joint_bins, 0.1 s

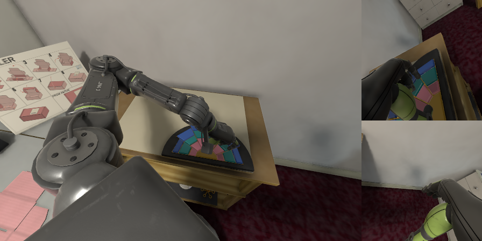R joints 77 42 -47 107 -123 103 -133, 520 -206 256, 0 0 -100, 100 0 0, 96, tips 15 -12 123, 21 106 124, 4 106 125, -13 107 122, -28 104 102. L joints 83 63 -97 137 53 -54 44, 364 135 73, 0 -1 -100, -76 65 0, 39, tips 15 -10 116, 15 -85 118, 6 -44 74, -10 -40 65, -22 -40 57. Torso joints 311. Base. Head 44 49. Camera 78 54 537, 47 46 -75, 70 -72 0

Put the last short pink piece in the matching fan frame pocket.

128 128 128 128 128 128 128 255 128 128 128 128 128 128 128 128 128 128 128 128 128 128 128 133 142 130 128 144 131 111 110 128 129 129 128 128 128 128 128 128 128 128 129 128 128 128 128 128 128 128 128 128
